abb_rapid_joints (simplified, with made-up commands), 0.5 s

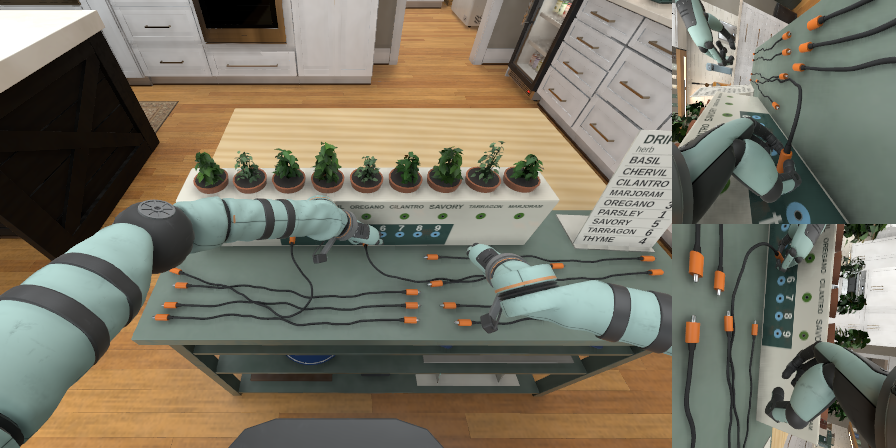R joints 36 71 -59 128 32 -87 64, 444 -316 898, 29 -57 -77, 89 45 0, 8, tips 15 25 90, 15 54 91, 6 36 62. L joints 78 17 -96 58 105 -19 -53, 564 -74 823, 47 -4 -88, 10 100 0, 2, tips 16 -29 90, 15 -50 91, 5 -38 52. Torso joints 286. Base. Head 0 45. Camera 116 -2 1411, 65 0 -76, 0 -100 0
T_ROB_R: MoveAbsJ [35.7,71.3,-59.1,127.7,31.6,-86.5,63.9], v10, fine, tool0;
T_ROB_R: g_MoveTo 7.6;
T_ROB_R: Set_thumb [15.1,24.8,90.0];
T_ROB_R: Set_index [14.9,53.8,91.3];
T_ROB_R: Set_middle [5.5,36.1,62.4];
T_ROB_L: MoveAbsJ [77.9,17.4,-95.8,58.1,105.0,-19.4,-52.6], v10, fine, tool0;
T_ROB_L: g_MoveTo 1.8;
T_ROB_L: Set_thumb [16.4,-29.2,90.0];
T_ROB_L: Set_index [15.2,-49.6,91.1];
T_ROB_L: Set_middle [5.4,-37.6,52.5];
Set_torso [286.4];
Set_base [0.0,0.0,0.0];
Set_head [0.0,44.6];

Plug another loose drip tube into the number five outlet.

T_ROB_R: MoveAbsJ [35.8,71.0,-59.2,127.3,31.7,-86.4,63.7], v10, fine, tool0;
T_ROB_R: g_MoveTo 7.3;
T_ROB_R: Set_thumb [15.0,24.7,90.0];
T_ROB_R: Set_index [15.0,53.1,91.0];
T_ROB_R: Set_middle [5.5,36.2,61.7];
T_ROB_L: MoveAbsJ [74.2,15.5,-87.4,52.0,111.9,-26.9,-65.1], v80, fine, tool0;
T_ROB_L: g_MoveTo 0.3;
T_ROB_L: Set_thumb [17.0,-45.6,81.4];
T_ROB_L: Set_index [19.1,-33.7,80.6];
T_ROB_L: Set_middle [5.4,-37.1,52.6];
Set_base [0.1,0.0,0.0];
